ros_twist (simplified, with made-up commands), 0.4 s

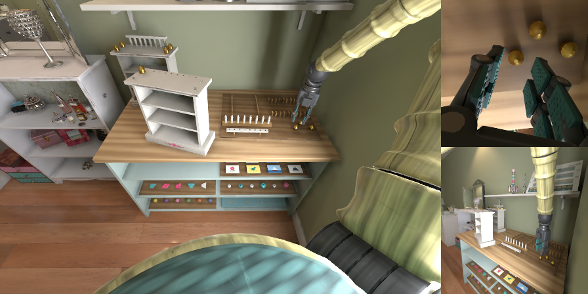R 598 -674 84, 0 0 -100, -77 -64 0, 37. Base. Camera 123 -34 614, 63 -28 -73, -42 -91 0

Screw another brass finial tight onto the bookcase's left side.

twist: {linear: {x: -0.001, y: -0.005, z: -0.085}, angular: {x: 0.00, y: 0.00, z: 0.00}}
gripper: {position: 0.037}
cmd_vel: {linear: {x: 0.000, y: 0.000}, angular: {z: 0.000}}
